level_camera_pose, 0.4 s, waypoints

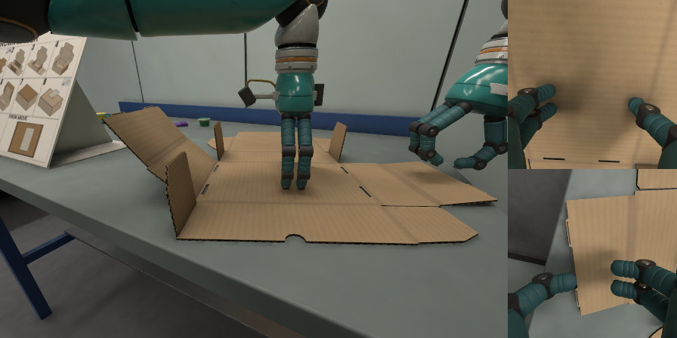R 306 123 316, -20 98 0, -98 -20 4, 33, tips 0 -24 129, 12 26 131, -12 26 131. L 61 132 333, 1 100 -1, 3 1 100, 80, tips 0 49 146, 12 -48 147, -12 -48 147. Base. Head 4 22. Camera 151, 0 38 93, 100 0 0
R577531329480598500402480504033t500500500i500500500m500500500 L515533333501600499503501600080t500500500i500500500m500500500 B500500500 E500500

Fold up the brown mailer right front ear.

R579535329473596500404473504036t500498500 L515537333501600499503501600078i500503501m500501500 E500499
